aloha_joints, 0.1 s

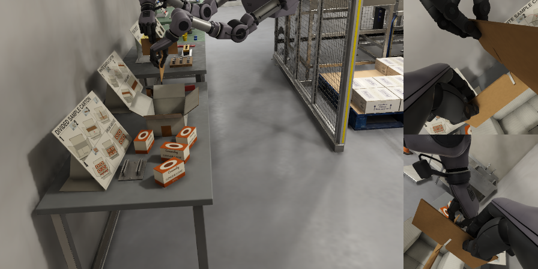R joints 68 -15 55 23 -93 -39, 704 -21 443, 4 7 -100, 52 85 8, 0, tips 15 38 124, 21 51 125, 5 50 125, -12 42 56, -28 40 51. L joints 56 -15 59 9 -77 -25, 727 66 348, 7 -5 -100, -81 58 -9, 0, tips 16 -40 124, 21 -53 125, 5 -52 125, -12 -43 56, -28 -40 51. Torso joints 565. Base. Camera 1421 1558 814, -45 -76 -46, -84 54 -7
[0.972, -0.256, 1.034, 0.154, -1.350, -0.436, 0.00, 0.016, -0.040, 0.124, 0.021, -0.053, 0.125, 0.005, -0.052, 0.125, -0.012, -0.043, 0.056, -0.028, -0.040, 0.051, 1.181, -0.262, 0.966, 0.407, -1.616, -0.676, 0.00, 0.015, 0.038, 0.124, 0.021, 0.051, 0.125, 0.005, 0.050, 0.125, -0.012, 0.042, 0.056, -0.028, 0.040, 0.051, 0.565, 0.000, 0.000, 0.000]

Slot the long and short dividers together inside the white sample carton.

[0.978, -0.256, 1.039, 0.154, -1.360, -0.433, 0.00, 0.019, -0.061, 0.115, 0.020, -0.041, 0.120, 0.005, -0.044, 0.121, -0.012, -0.042, 0.056, -0.027, -0.040, 0.051, 1.191, -0.261, 0.964, 0.409, -1.623, -0.671, 0.00, 0.018, 0.059, 0.115, 0.020, 0.039, 0.120, 0.005, 0.042, 0.121, -0.012, 0.043, 0.056, -0.027, 0.040, 0.051, 0.539, 0.000, 0.000, 0.000]
